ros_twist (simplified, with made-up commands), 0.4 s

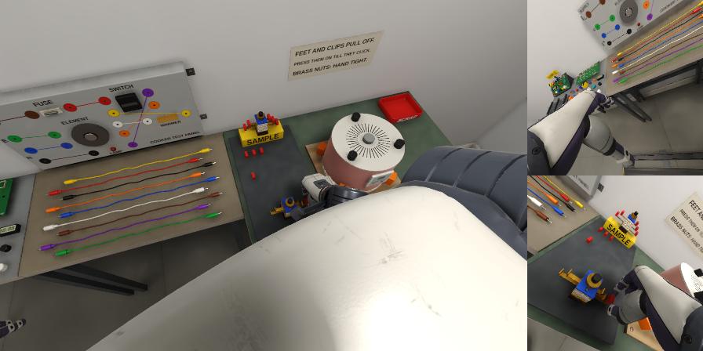R 286 -316 841, 0 0 -100, 95 -31 0, 5, tips 15 33 124, 16 61 125, 7 45 62, -10 42 56, -22 42 51. L 319 380 932, 0 0 -100, -100 0 0, 96, tips 15 12 123, 21 -106 124, 4 -106 125, -13 -107 122, -28 -104 102. Base. Head -34 60. Camera 105 -37 1526, 41 -28 -87, -56 -83 0

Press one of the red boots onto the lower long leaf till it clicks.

right_twist: {linear: {x: 0.001, y: 0.001, z: -0.022}, angular: {x: 0.00, y: 0.00, z: -0.02}}
right_gripper: {position: 0.000}
right_thumb: {thumb_x: 0.000, thumb_y: 0.000, thumb_z: 0.000}
right_index: {index_x: 0.000, index_y: 0.000, index_z: 0.000}
right_middle: {middle_x: 0.000, middle_y: 0.000, middle_z: 0.000}
right_ring: {ring_x: 0.000, ring_y: 0.000, ring_z: 0.000}
right_little: {little_x: 0.000, little_y: 0.000, little_z: 0.000}
left_twist: {linear: {x: 0.000, y: 0.000, z: 0.000}, angular: {x: 0.00, y: 0.00, z: 0.00}}
left_gripper: {position: 0.096}
left_thumb: {thumb_x: 0.000, thumb_y: 0.000, thumb_z: 0.000}
left_index: {index_x: 0.000, index_y: 0.000, index_z: 0.000}
left_middle: {middle_x: 0.000, middle_y: 0.000, middle_z: 0.000}
left_ring: {ring_x: 0.000, ring_y: 0.000, ring_z: 0.000}
left_little: {little_x: 0.000, little_y: 0.000, little_z: 0.000}
cmd_vel: {linear: {x: 0.000, y: 0.000}, angular: {z: 0.000}}
head: {pan: 0.00, tilt: 0.00}
